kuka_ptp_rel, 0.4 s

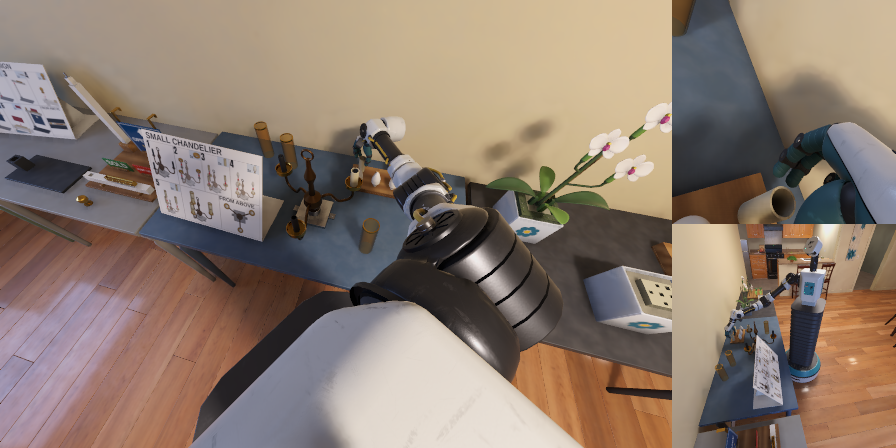R joints 26 44 51 48 -50 -15, 481 -634 822, 0 0 -100, 97 -26 0, 42, tips 15 18 125, 24 76 125, 6 75 125, -10 40 66, -22 39 60. Torso joints 385. Base. Head -44 57. Camera 49 -55 1473, 37 -37 -85, -70 -72 1

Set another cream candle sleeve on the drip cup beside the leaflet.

PTP_REL {A1 0.06, A2 -0.20, A3 -0.55, A4 0.09, A5 0.40, A6 -0.41}
GRIP(42.1)
